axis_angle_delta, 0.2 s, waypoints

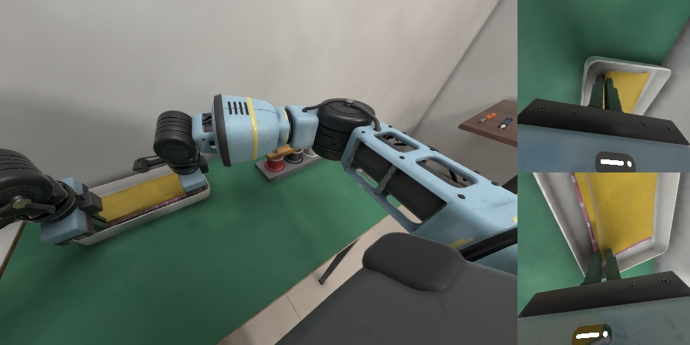R 620 -61 788, 33 -1 -94, 94 -2 33, 9. L 617 162 788, 33 0 -94, 94 -1 33, 5. Base. Camera 235 -43 1148, 64 -39 -67, -52 -85 0

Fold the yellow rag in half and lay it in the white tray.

right position: -0.1 0.1 0.3; rotation: -0.20 -0.96 0.22 0.1; gripper: 1.6
left position: -0.1 0.1 0.3; rotation: 0.36 -0.92 -0.15 0.1; gripper: 1.6
base: 0.0 0.0 0.0
